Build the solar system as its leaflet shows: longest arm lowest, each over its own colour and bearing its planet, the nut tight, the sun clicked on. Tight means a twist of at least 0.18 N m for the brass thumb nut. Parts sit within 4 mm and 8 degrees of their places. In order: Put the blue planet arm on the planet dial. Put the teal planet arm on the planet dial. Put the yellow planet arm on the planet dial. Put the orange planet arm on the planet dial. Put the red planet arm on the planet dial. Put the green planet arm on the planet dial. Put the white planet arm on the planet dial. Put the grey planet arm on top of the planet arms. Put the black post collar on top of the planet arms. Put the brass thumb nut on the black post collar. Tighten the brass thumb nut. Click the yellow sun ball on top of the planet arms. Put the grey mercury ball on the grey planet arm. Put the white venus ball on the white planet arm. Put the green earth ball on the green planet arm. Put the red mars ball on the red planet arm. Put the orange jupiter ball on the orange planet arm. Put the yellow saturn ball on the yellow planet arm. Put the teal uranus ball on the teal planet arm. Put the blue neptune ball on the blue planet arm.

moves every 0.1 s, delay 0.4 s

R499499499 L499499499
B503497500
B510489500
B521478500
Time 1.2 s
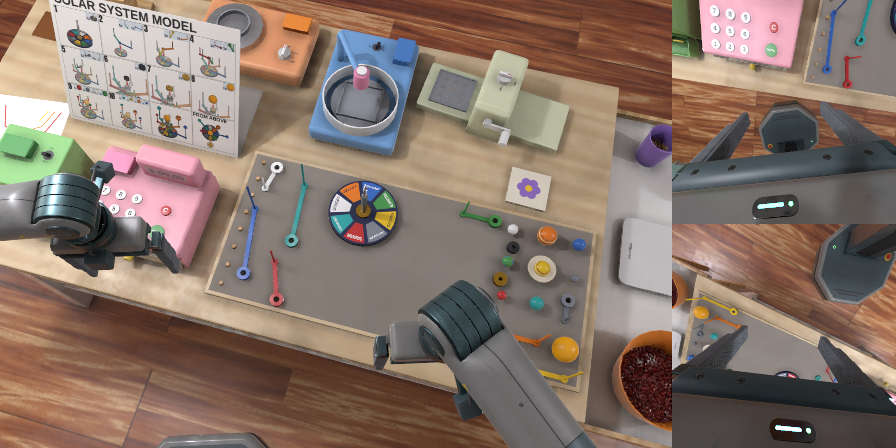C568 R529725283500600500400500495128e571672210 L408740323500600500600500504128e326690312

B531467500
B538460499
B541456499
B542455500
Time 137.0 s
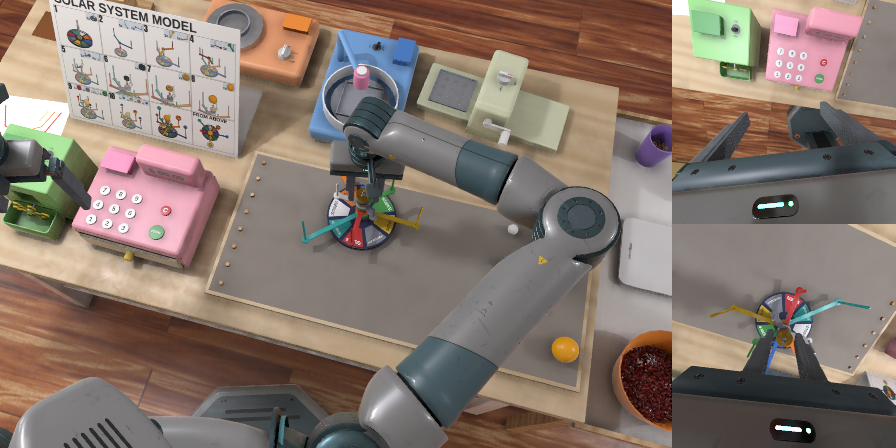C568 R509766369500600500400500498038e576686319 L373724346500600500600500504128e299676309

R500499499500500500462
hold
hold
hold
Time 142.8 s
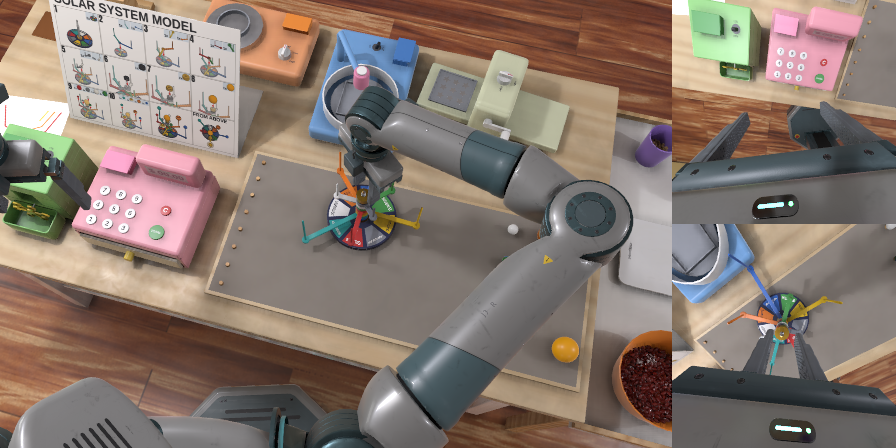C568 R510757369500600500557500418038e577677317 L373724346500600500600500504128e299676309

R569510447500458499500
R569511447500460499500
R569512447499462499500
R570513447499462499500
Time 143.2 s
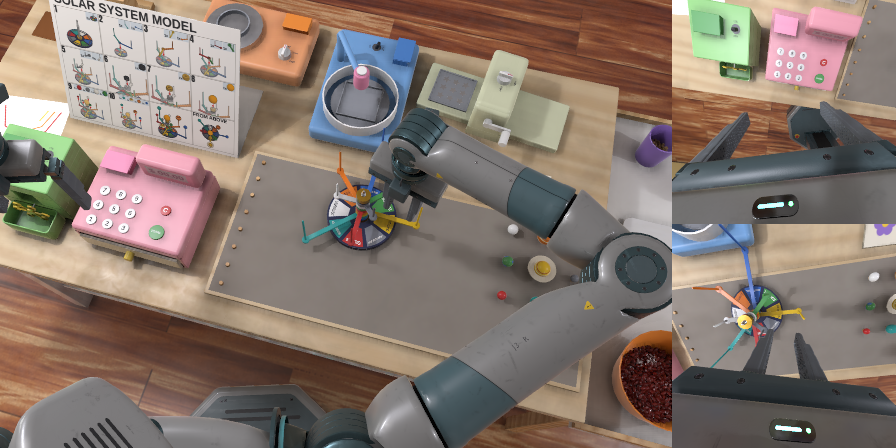C568 R528756355499600500589501455046e591682298 L373724346500600500600500504128e299676309

R570514447499462499500
R570515447500462499500
R570515448500461499500e497537424
R569517448500460498500
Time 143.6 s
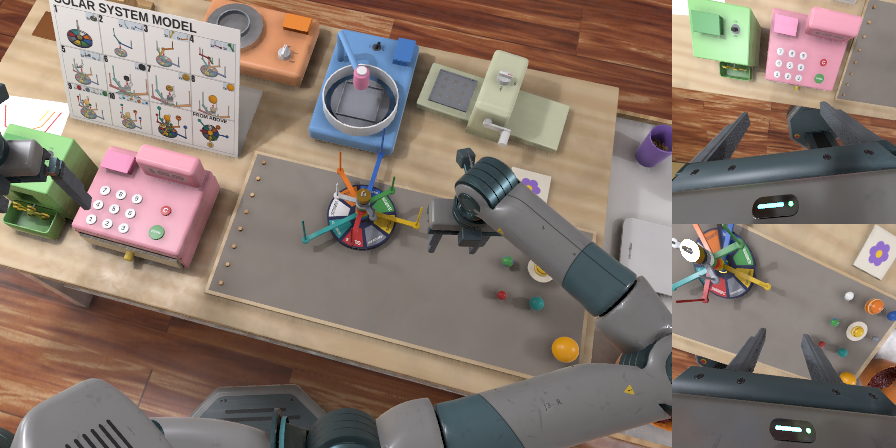C568 R552759338499600501600501503065e604694269 L373724346500600500600500504128e299677309

R567517450499458499500e490517436
R564518452499456498500e489502443
R560518456499456498500
R547517464500464498500
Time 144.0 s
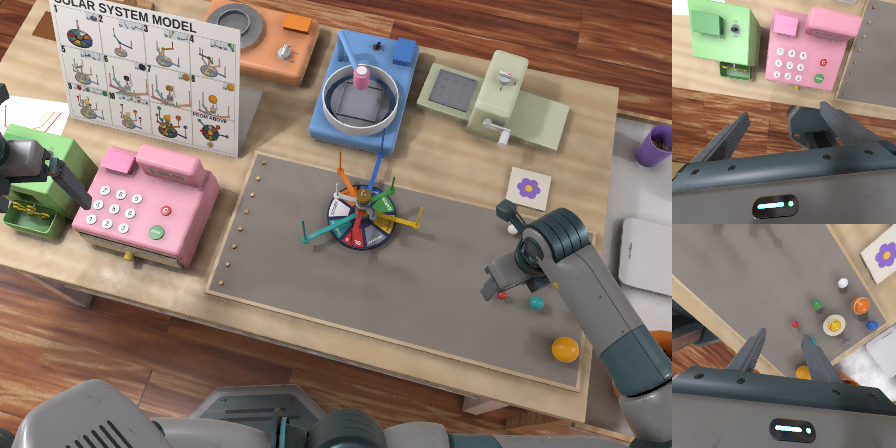C568 R576765320499600501589501547065e606707240 L373724346500600500600500504128e299677309

R534515475500475499500
R519509486500487499500
hold
hold
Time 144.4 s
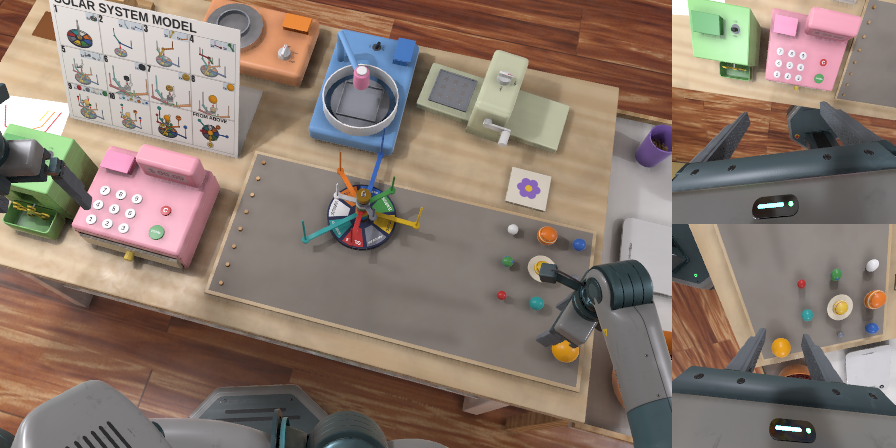C568 R598771304499600500554500584065e602712219 L373723346500600500600500504128e299676309

R499499499
hold
hold
hold
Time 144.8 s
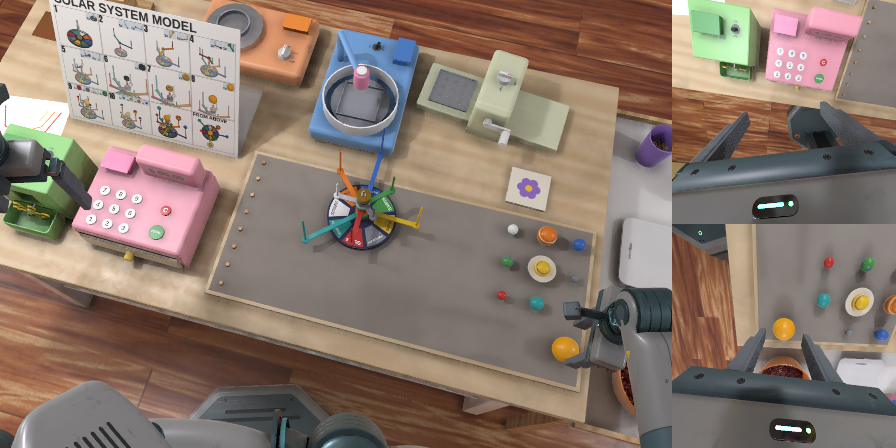C568 R607775297499600500534500594065e600712212 L373724346500600500600500504128e299676309

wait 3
R499507499
R499517499e500503501
R499528499e500503501
R499534500e500505502
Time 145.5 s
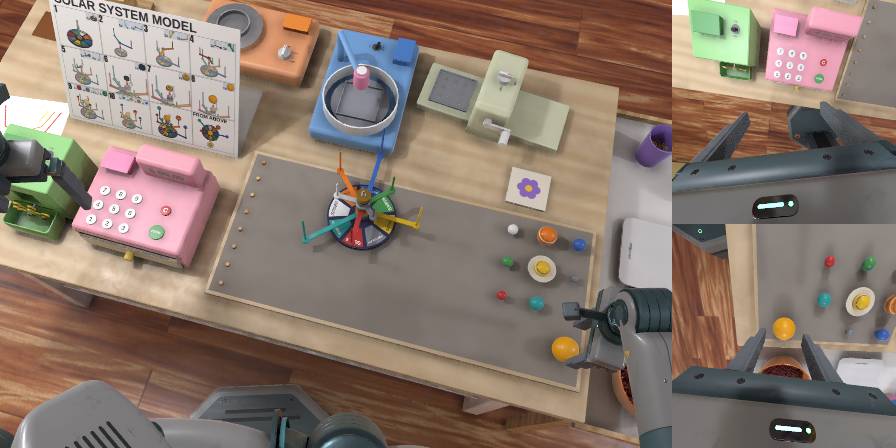C568 R607775297500600500534500594065e600712212 L373724346500600500600500504128e300676309

R499531500
R499523499
R499512499
hold
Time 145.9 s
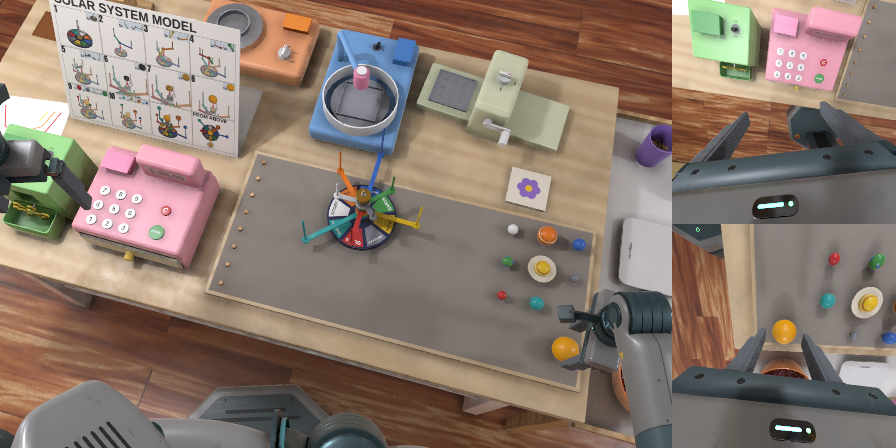C568 R607782297500600500534500594065e600712212 L373724346500600500600500504128e300677309

hold
hold
R500499499500500500460
R500499499500500500460
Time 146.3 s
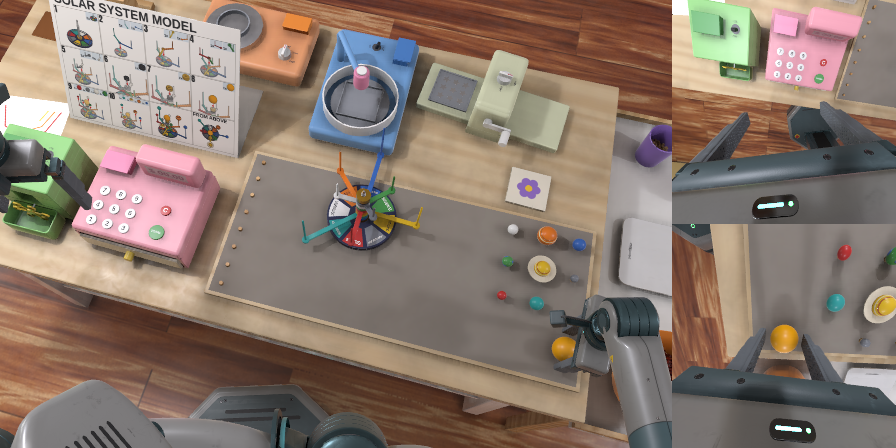C568 R607790297500600500534500594065e600713213 L373724346500600500600500504128e299676309

R499499499500500500460
R499499499500500500490
R499499499500500500490
R499499499500500500490
hold
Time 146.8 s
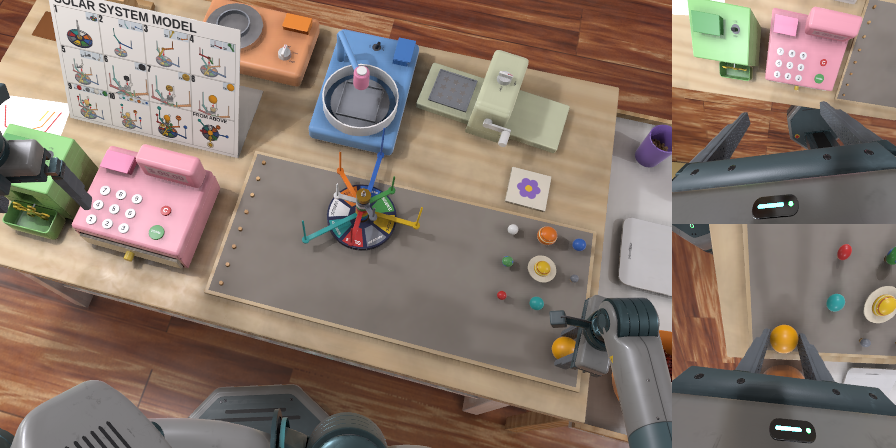C568 R607790297500600500534500594048e600713213 L373724346500600500600500504128e299676309

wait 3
R499486499
R497474501e500501499
R488465507
R475464517
R459464529
R446463539500501500500e513487546
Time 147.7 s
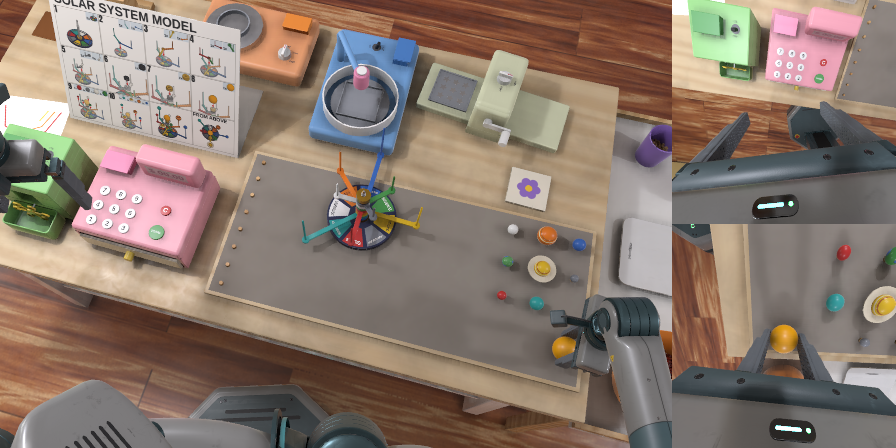C568 R607788297500600500534500594048e600713213 L373724346500600500600500504128e299676309

R437464545e513486559
R433464547e512483565
R433466548500501501500e509478573
R432468548500501501500
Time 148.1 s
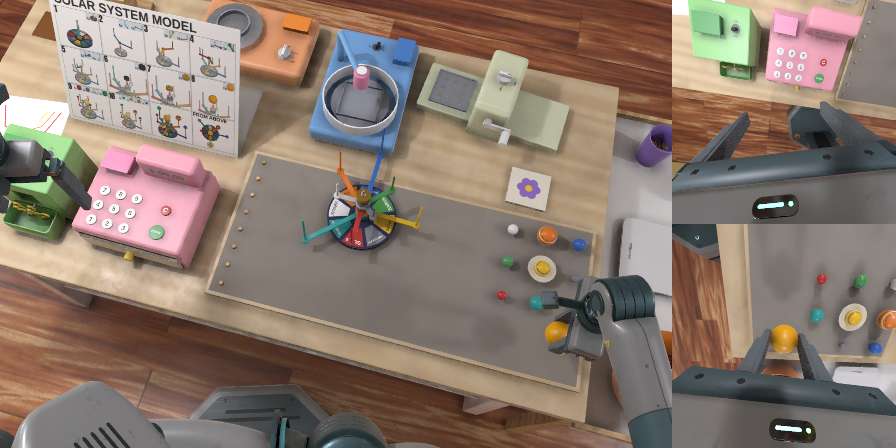C568 R598776304500600500535500594048e602711217 L373723346500600500600500504128e300676309

R432470548
R431471548500501501500
R431472548
R430473549e480467584
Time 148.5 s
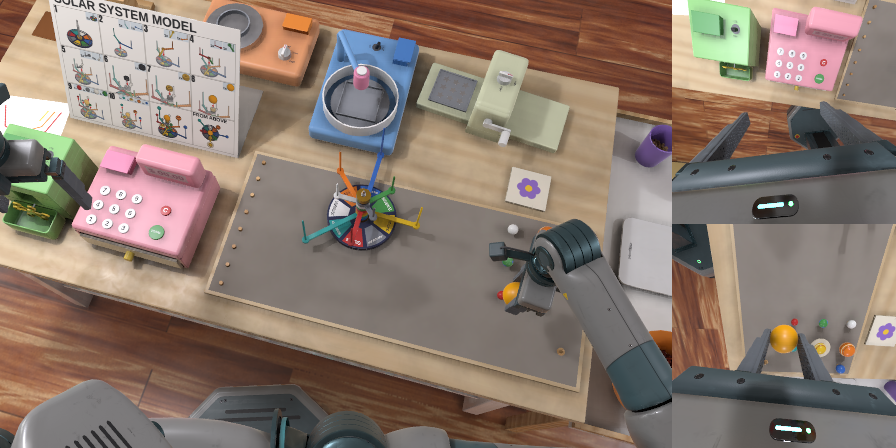C568 R576765320501600500536500593048e606706238 L373724346500600500600500504128e300676309

R430475550501501500500
R430477550
R429481550501502500500
R430486550e454476576
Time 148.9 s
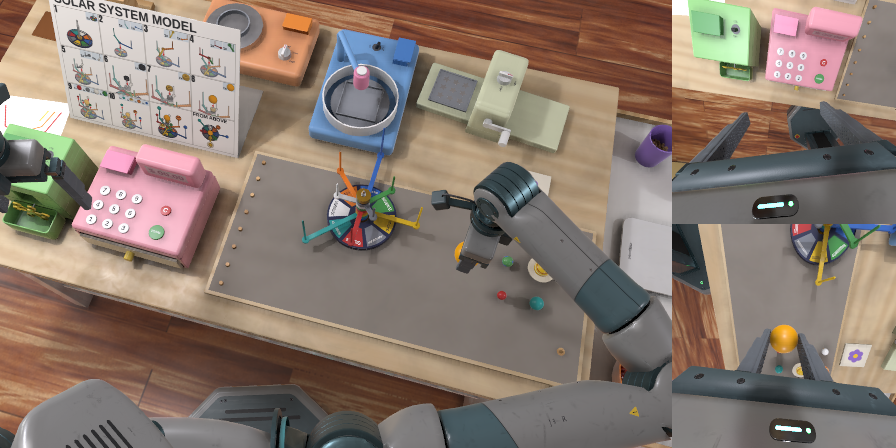C568 R553755337500600499537500593048e604696266 L373724346500600500600500504128e300676309

R433494548e452481569
R439503543501501501500e454488559
R456512531
R473517518
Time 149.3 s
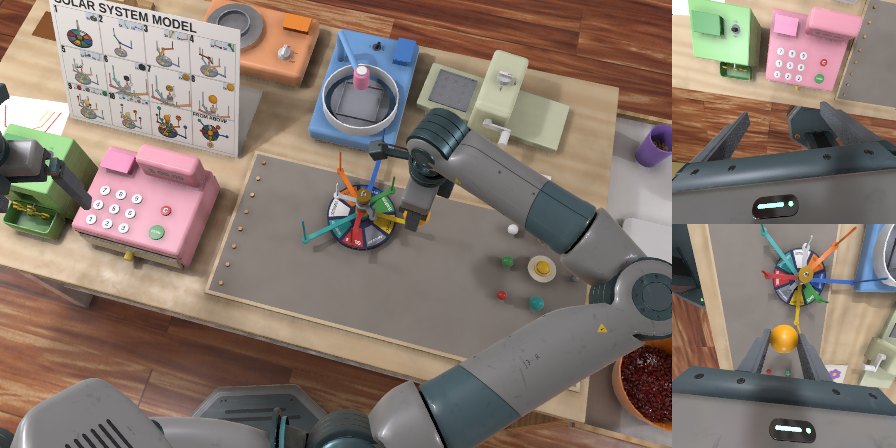C568 R529748355501600499539500592048e593685295 L373724346500600500600500504128e300676309

R489514508
hold
hold
R500500499
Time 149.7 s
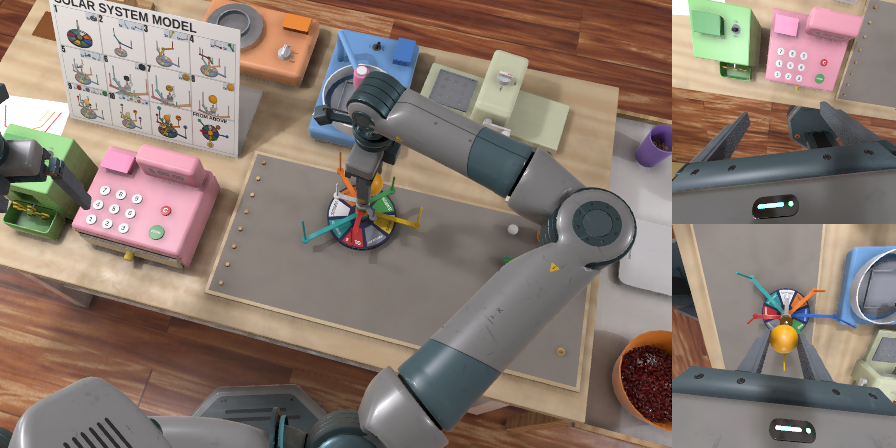C568 R509749369501600499540501592048e578680316 L373724346500600500600500504128e299676309

hold
hold
hold
R501499498
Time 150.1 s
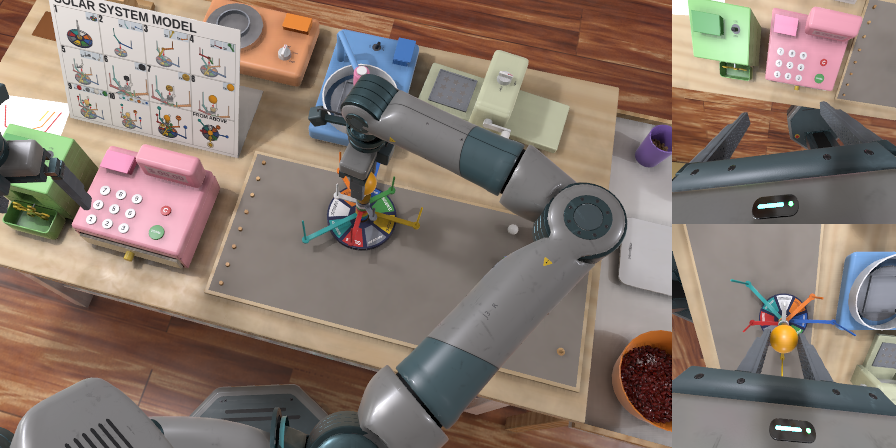C568 R508752370500600500540500592048e576681319 L373724346500600500600500504128e299676309

hold
hold
hold
hold
R501501499
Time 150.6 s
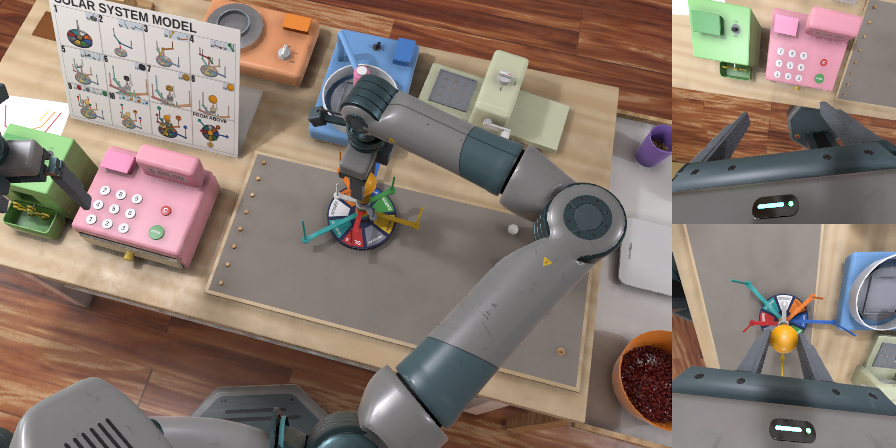C568 R508752370500600500540500592048e576681319 L373724346500600500600500504128e299676309

R501503499
R501506499
R500506499
R500506499
R500505499
R500506499
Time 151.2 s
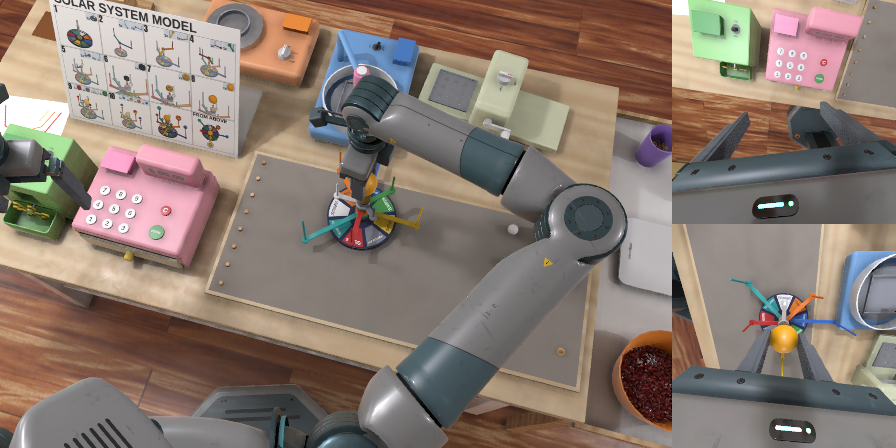C568 R508753370500600500540500592048e576682318 L373724346500600500600500504128e299676309

R500506499
R500506499
R500506499
R500506499
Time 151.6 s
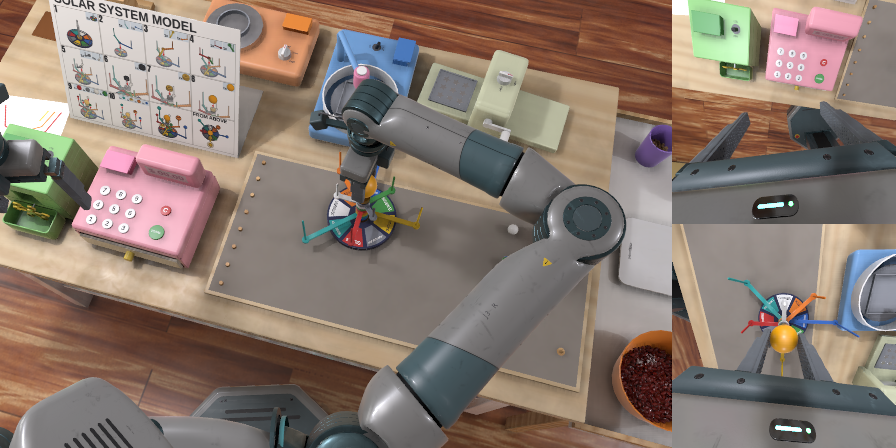C568 R508755370500600500540500592048e576683319 L373724346500600500600500504128e299676309

R500506499
R500506499
R500508499
R500510499
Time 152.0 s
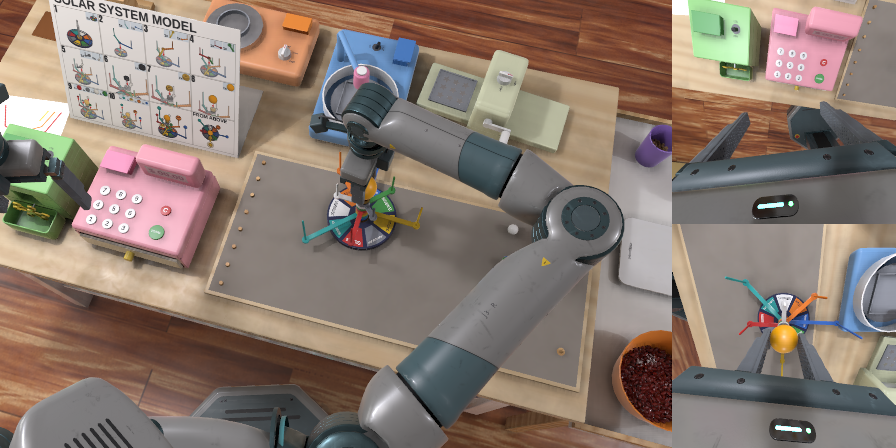C568 R508758370500600500540500592048e576684319 L373724346500600500600500504128e299676309

R500512499
R500514499
R500500500500500500500
hold
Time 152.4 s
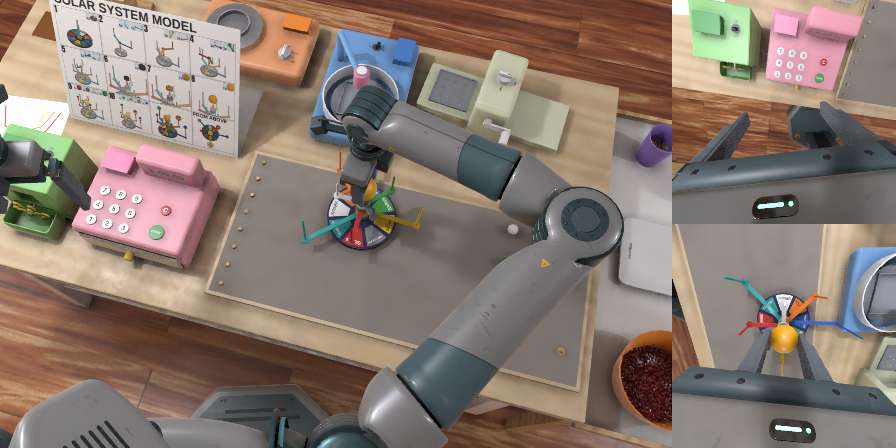C568 R508758370500600501540499592048e576684319 L373724346500600500600500504128e299676309

hold
hold
hold
hold
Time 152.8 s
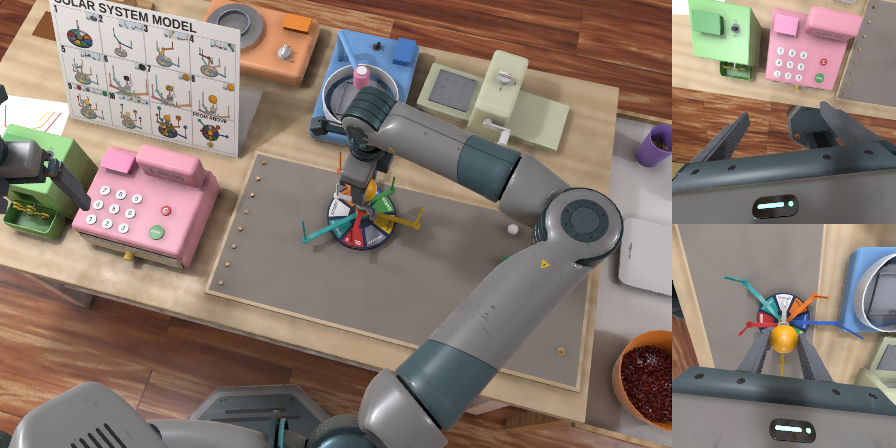C568 R508759370501600501540499592048e576685319 L373724346500600500600500504128e300676309

R500499499
hold
hold
hold
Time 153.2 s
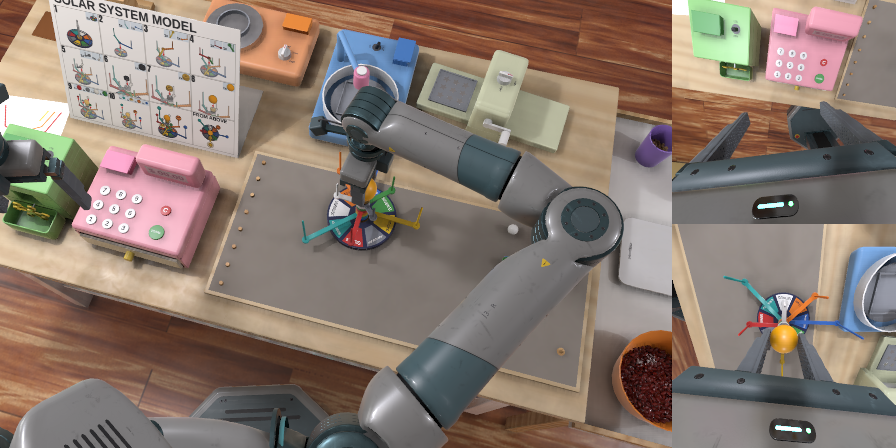C568 R508759370501600501540499592048e576685319 L373724346500600500600500504128e299676309

hold
R500499499500500500513
hold
hold
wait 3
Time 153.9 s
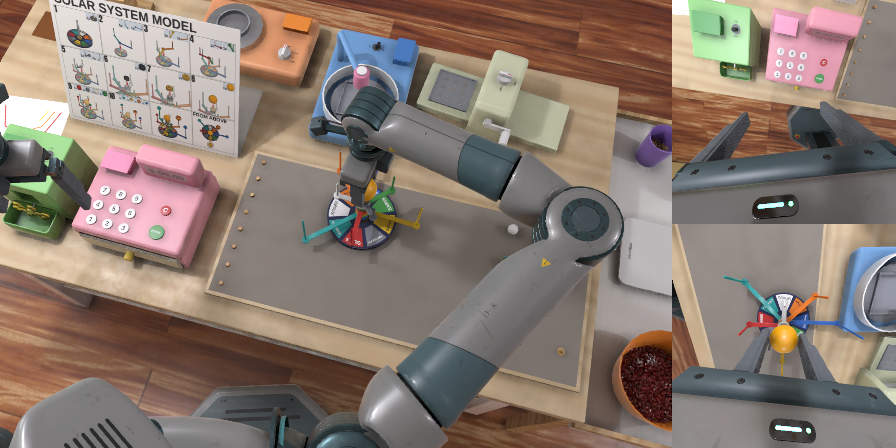C568 R508759370501600501540499592061e576685319 L373724346500600500600500504128e299676309

R501486499
R506474497499499501500
R522468492
R542473485499497500500
R562486479500496500500
R575498475500495500500e540511445
R581509472500496500500e540517439
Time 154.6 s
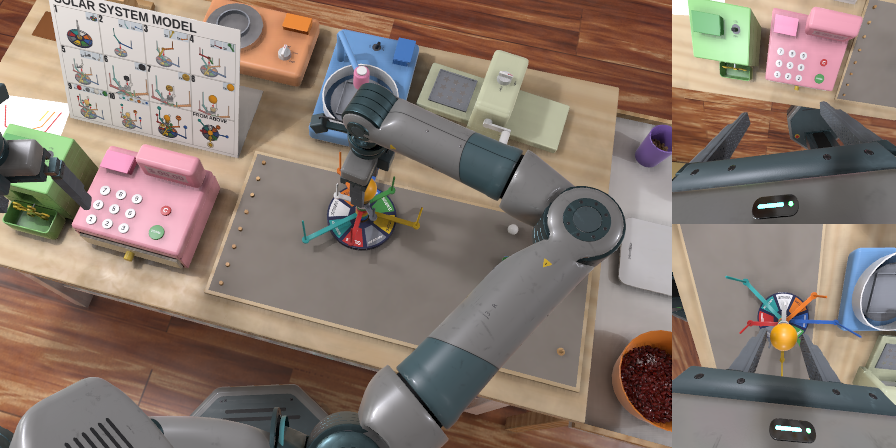C568 R509755370500600501539499592061e577683318 L373724346500600500600500504128e299676309

R582516472500496499471e536519438
R581520472500497499500
R581523473500497499500
R581525473500497499500
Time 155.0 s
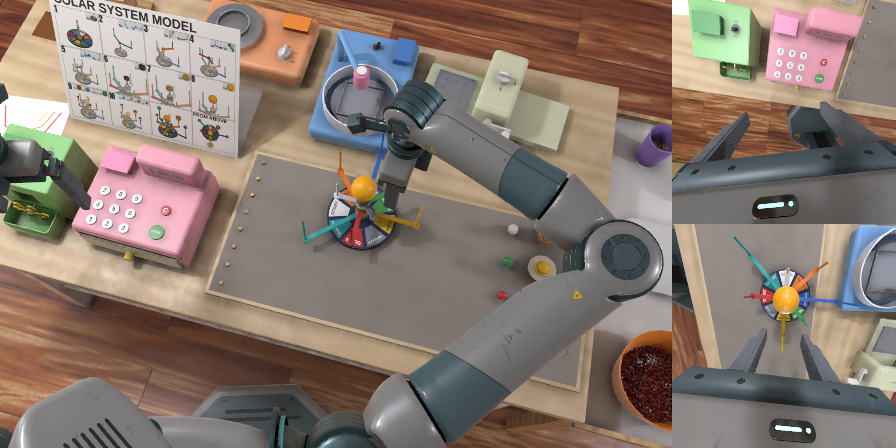C568 R526749364500600500536500593061e588684304 L373724346500600500600500504128e299676309

R580526473500497499500
R580527473500497499500
R579528473500497499500
R579529473500496499500
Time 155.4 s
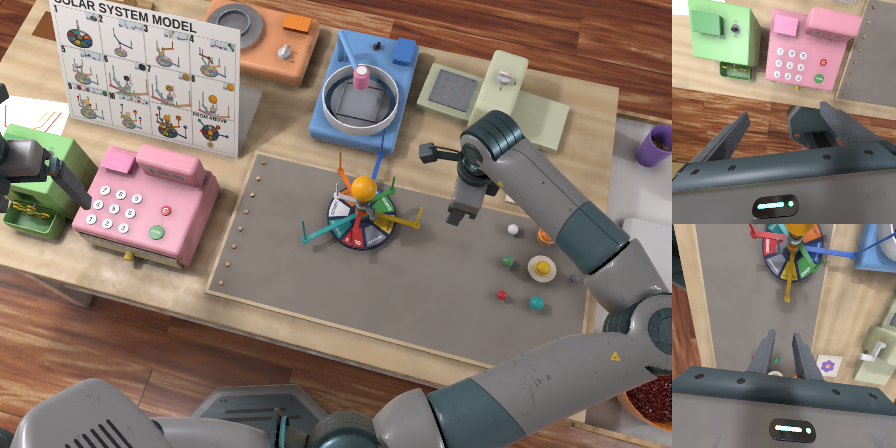C568 R555755355499600500532500595032e600691282 L373724346500600500600500504128e299676309

R578530473500496499500
R574529474500496499500
R567527477500496499500
R553521482
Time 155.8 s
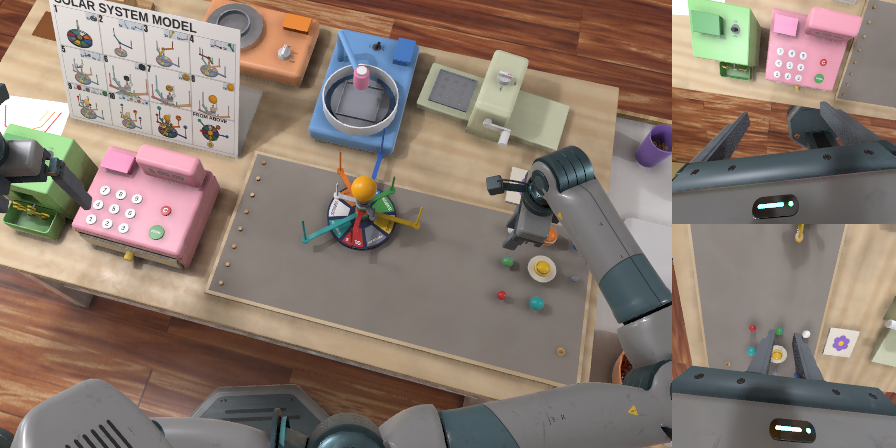C568 R582765346499600500528500596032e605698263 L373724346500600500600500504128e299676309

R537515487e499504494
R520507493e499504498
hold
hold
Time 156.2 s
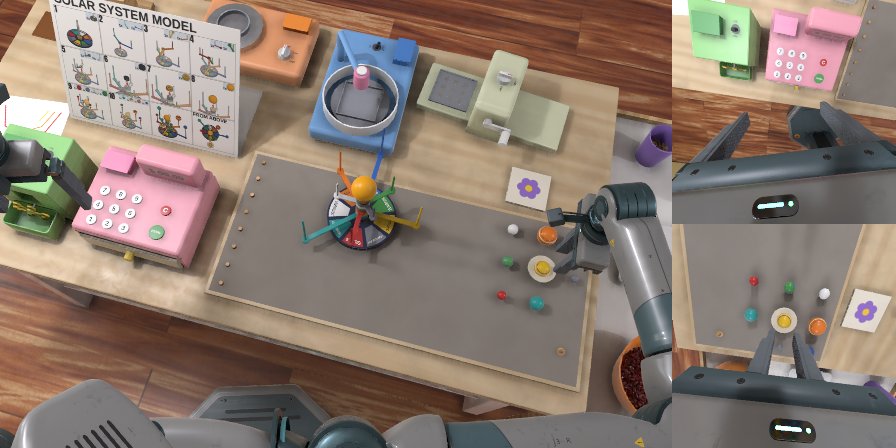C568 R608775338499600500523501597032e606701253 L373724346500600500600500504128e299676309

hold
hold
hold
hold
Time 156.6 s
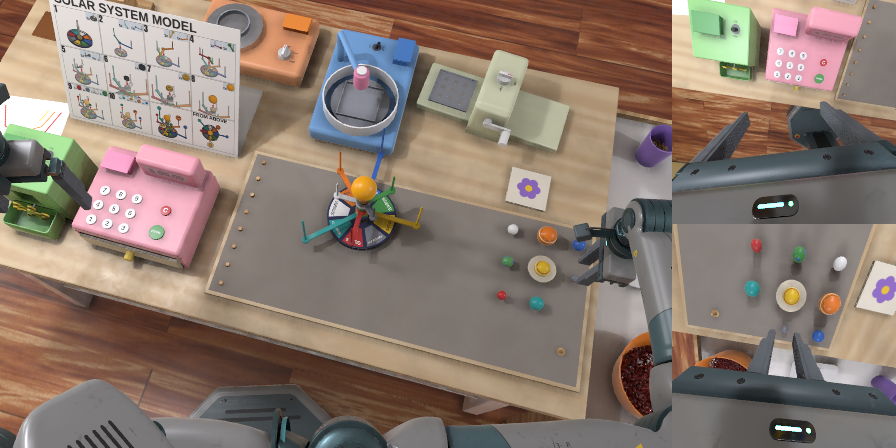C568 R618780334499600500522500598032e606702250 L373724346500600500600500504128e299677309

R498498500
hold
R498498500
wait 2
R499507499
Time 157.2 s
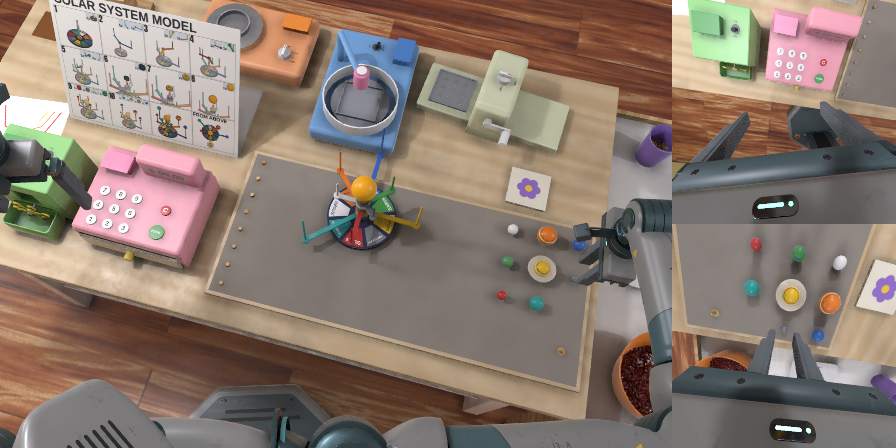C568 R618780334500600500522500598032e606702250 L373724346500600500600500504128e300677309

R499516499
R500526499
R500531499
R499528499
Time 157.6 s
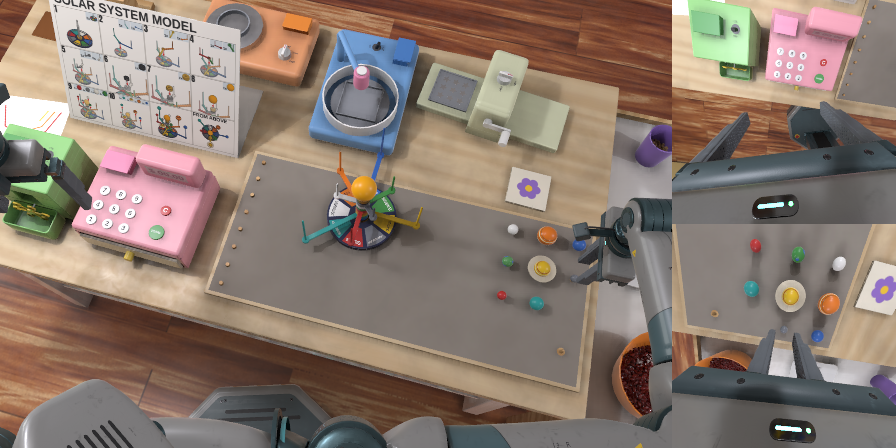C568 R618779335500600500522500598032e606702251 L373724346500600500600500504128e300677309

R499522499
R499511499
hold
hold
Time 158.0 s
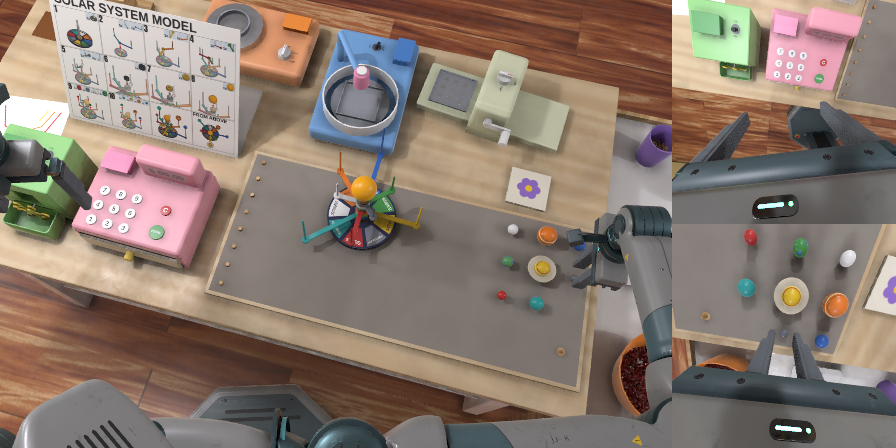C568 R618789335500600500522501598032e606702252 L373724346500600500600500504128e300677309

hold
hold
R500499499500499499468
hold
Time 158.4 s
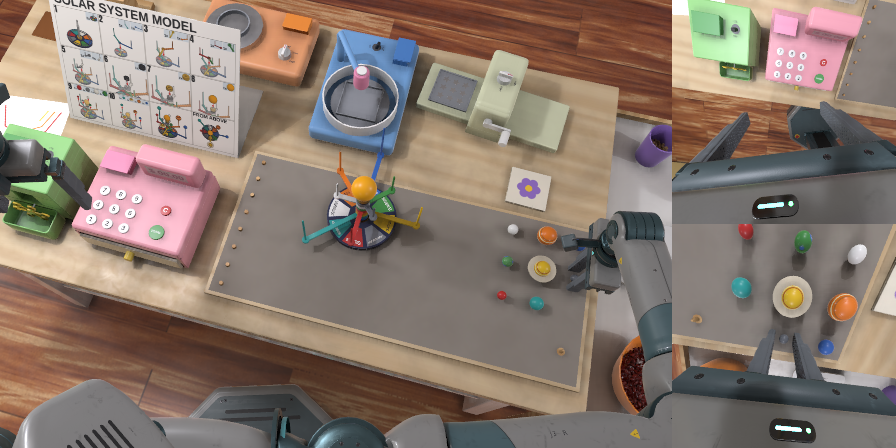C568 R618793335500600500522500598032e606702253 L373724346500600500600500504128e299677309

hold
hold
hold
hold
R498485500
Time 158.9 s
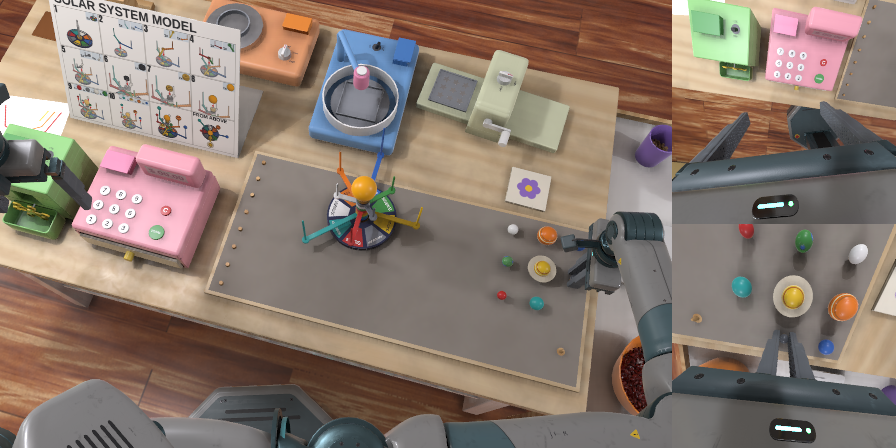C568 R618793334500600500521500598016e606702253 L373724346500600500600500504128e299677309

R495471501500497500500
R483455504500486500500
R467449507500472500500
R449449511500459500500
R437453515500452500500
R428459517499450500500
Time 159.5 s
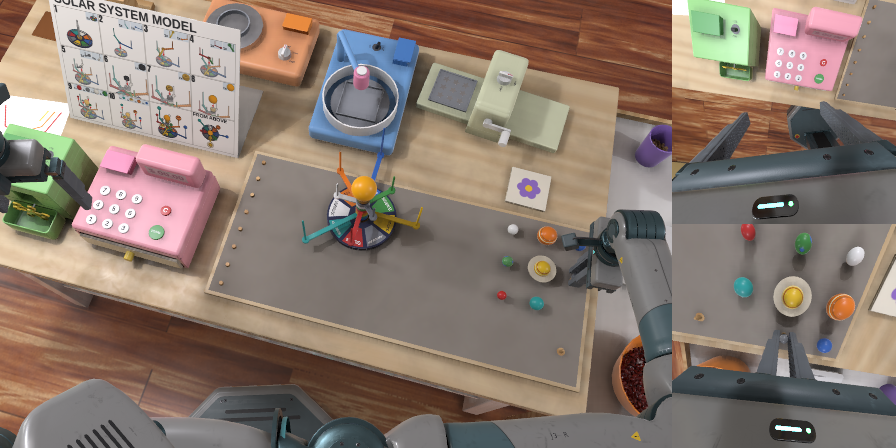C568 R618790335500600500521500598016e606702252 L373724346500600500600500504128e300677309

R423464518499451501500
R420469519499454501500e495489540
R418472519499455501500e493485545 Le500498500
R417475519499456500500e490483551
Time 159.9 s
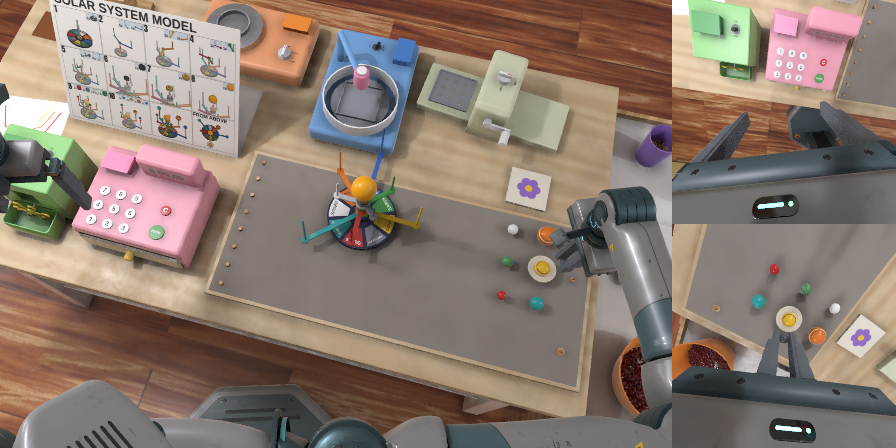C568 R604773338501600501481499598016e606701252 L373724346500600500600500504128e299677309

R417478519500456500500e486481555
R415480520500456501500
R416484520500456501500
R416487520500453501500
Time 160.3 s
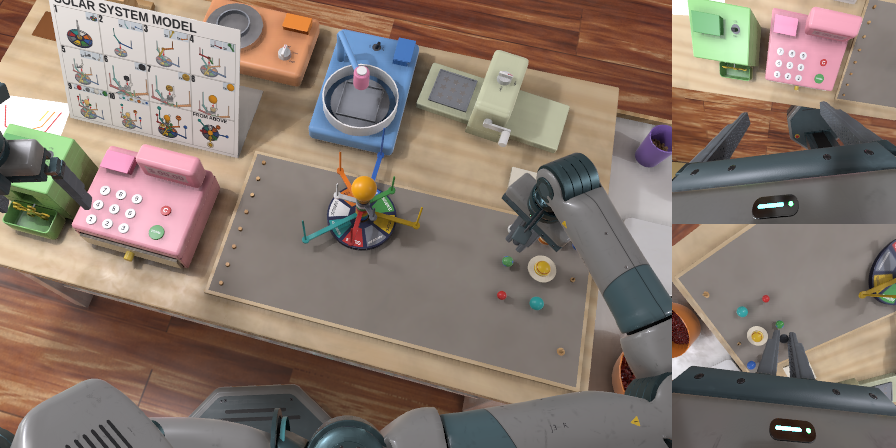C568 R578762345500600500431500573016e605698264 L373723346500600500600500504128e299676309

R417490519500450501500e467482566
R421495518500448501500e464484563
R428500516500450500500e464487557
R446507512500461500500
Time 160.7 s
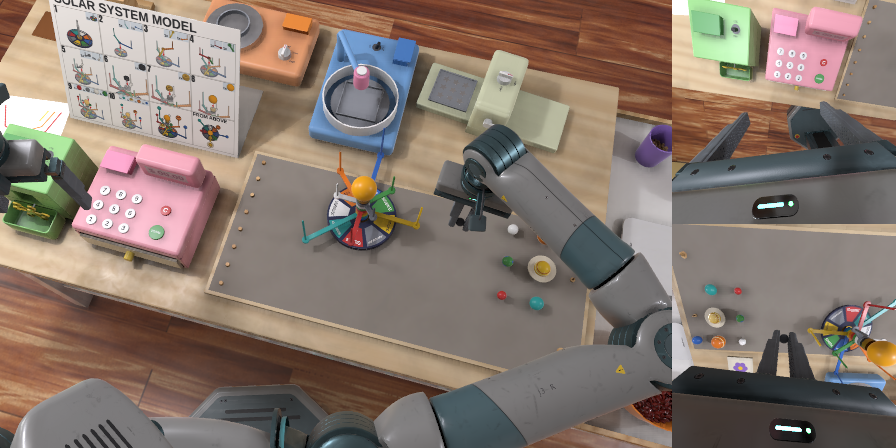C568 R550755352501600500404501529016e599691283 L373724346500600500600500504128e299676309

R464511507500475501500
R483509503500488501500
R493505500
hold
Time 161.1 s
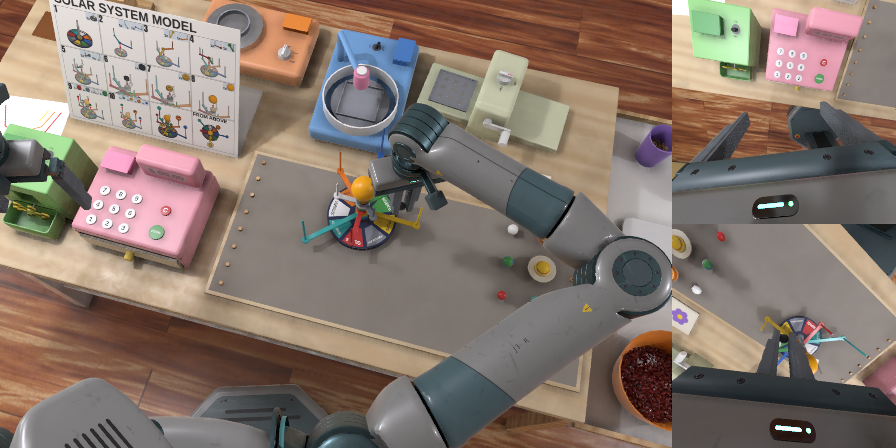C568 R522753359501600500405500469016e588686304 L373724346500600500600500504128e299676309

hold
hold
hold
hold
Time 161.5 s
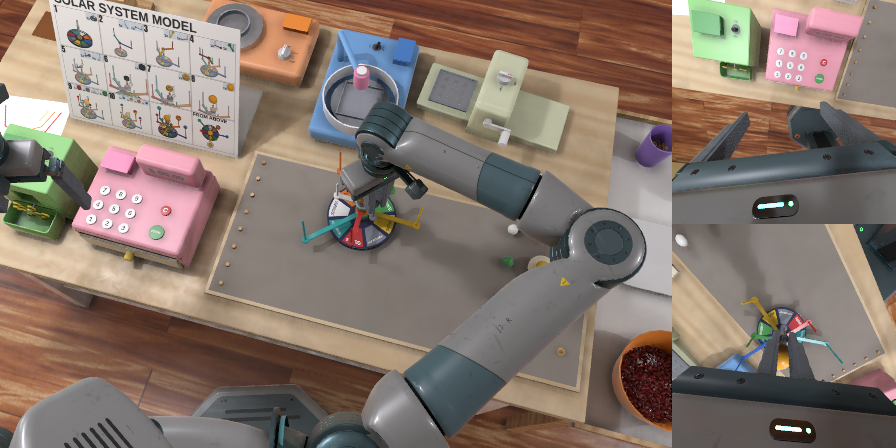C568 R513757361500600499414500449016e583686312 L373724346500600500600500504128e299676309

R501500499
hold
hold
R501499499
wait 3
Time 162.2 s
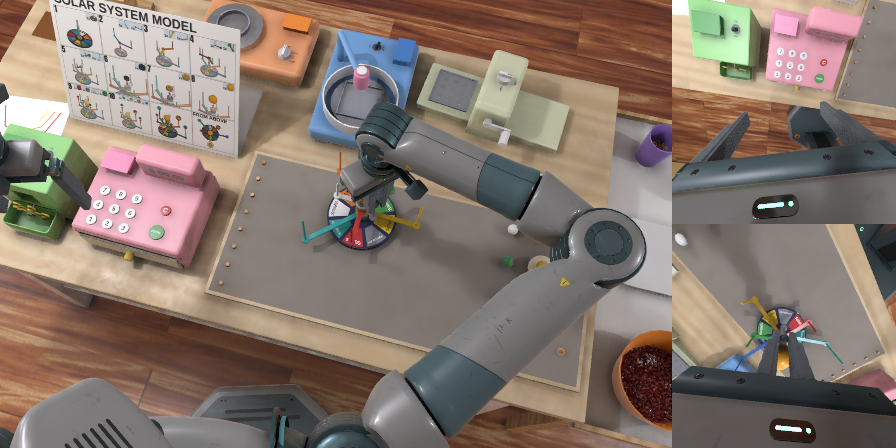C568 R513757361500600500414500449016e583686312 L373724346500600500600500504128e299676309

R500501499
R499503499
R499506499
R499506499
R500506499
R500506499
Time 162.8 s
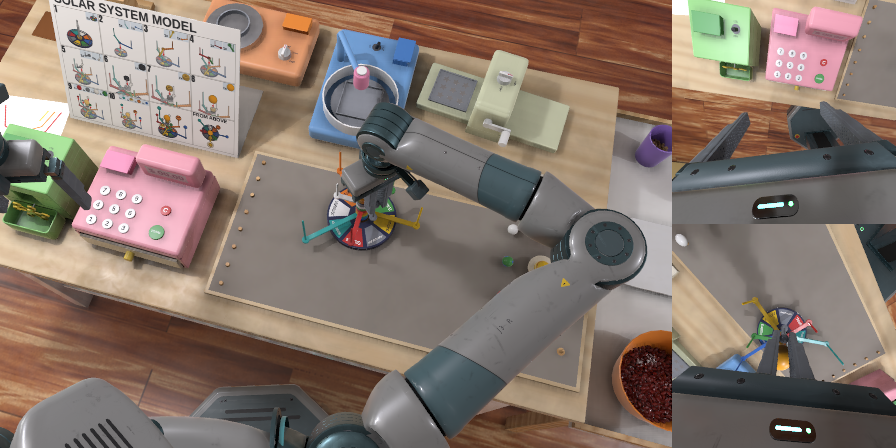C568 R514757361500600500414500449016e583686312 L373724346500600500600500504128e299676309

R500506499
R500505499
R500505499
R500505499
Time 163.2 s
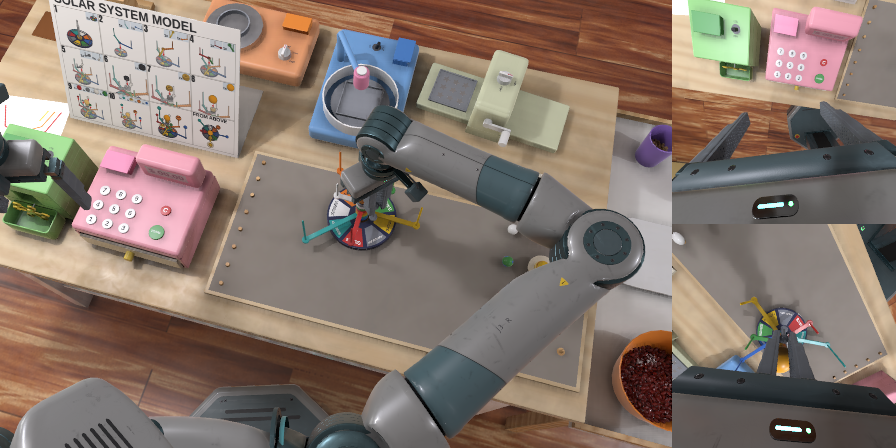C568 R513759361500600500414500449016e583687312 L373724346500600500600500504128e299676309

hold
hold
hold
hold
